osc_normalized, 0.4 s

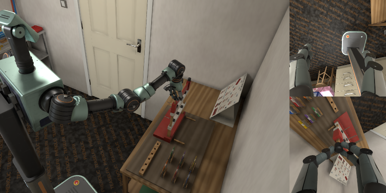R 715 -357 431, 17 -3 -98, 22 98 1, 12, tips 0 -15 145, 12 16 146, -12 12 146. L 243 256 185, 0 4 -100, -5 -100 -4, 126, tips 0 75 145, 12 -74 147, -12 -74 147. Base. Camera -169 -917 1329, 55 51 -66, 71 -70 5

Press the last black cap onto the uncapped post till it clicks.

[-0.006, -0.006, -0.097, 0.023, -0.003, 0.001, 0.99, 0.000, 0.000, 0.000, 0.000, 0.000, 0.000, 0.000, 0.000, 0.000, 0.000, 0.000, 0.000, 0.000, 0.000, 0.000, -1.00, 0.000, 0.000, 0.000, 0.000, 0.000, 0.000, 0.000, 0.000, 0.000, 0.000, 0.000, 0.000]
